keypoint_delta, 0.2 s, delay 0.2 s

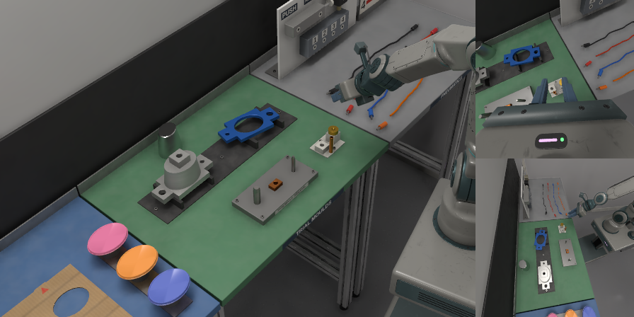R 209 1106 1386, -39 73 57, 87 9 48, 28. Base. Camera 1307, -4 69 72, 100 6 0

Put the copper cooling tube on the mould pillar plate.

R477531499517513498520509494 B500500500
